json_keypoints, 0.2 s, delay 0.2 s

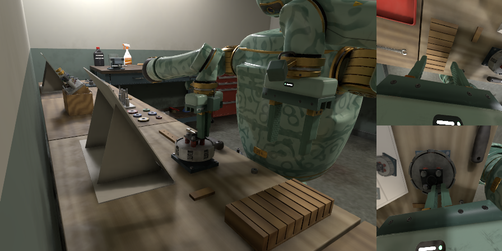R 371 -38 98, 0 1 -100, -98 -21 0, 10. L 385 254 178, 1 0 -100, 0 -100 0, 60. Base. Camera 764 517 342, -50 -81 -31, -86 52 2
{"right": {"points": [370.8, -39.2, 217.6, 385.4, -34.3, 97.6, 356.0, -40.7, 97.6]}, "left": {"points": [383.6, 254.8, 298.3, 384.6, 214.4, 178.4, 384.5, 294.5, 178.2]}, "base": [0.0, 0.0, 0.000]}

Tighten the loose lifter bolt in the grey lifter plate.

{"right": {"points": [371.0, -39.2, 217.1, 393.1, -33.2, 97.2, 348.9, -41.8, 97.1]}, "left": {"points": [383.5, 254.9, 298.2, 384.6, 214.5, 178.3, 384.5, 294.6, 178.1]}}
